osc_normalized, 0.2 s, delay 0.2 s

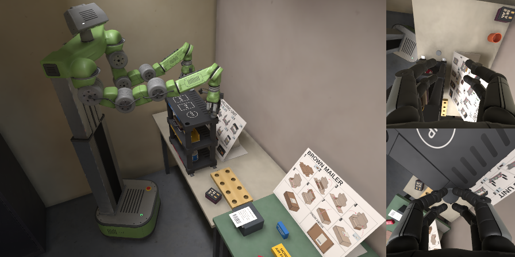R 676 -12 1147, 0 1 -100, 29 96 1, 8, tips 18 -13 147, 18 11 146, -18 10 147, -18 -15 146. L 483 431 1088, 0 0 -100, 83 55 0, 55, tips 18 36 147, 18 -35 147, -18 -35 146, -18 36 147. Base. Camera 694 -1267 2022, -9 78 -62, 100 9 -3

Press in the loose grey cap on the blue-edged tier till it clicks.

[-0.036, -0.011, -0.122, 0.000, 0.000, 0.000, 1.00, 0.001, -0.015, -0.004, 0.000, -0.016, 0.000, 0.000, 0.000, 0.000, 0.000, 0.014, 0.000, -0.006, 0.000, 0.003, 0.000, 0.000, 0.000, 0.12, 0.000, 0.000, 0.000, 0.000, 0.000, 0.000, 0.000, 0.000, 0.000, 0.000, 0.000, 0.000, 0.000, 0.000, 0.000]
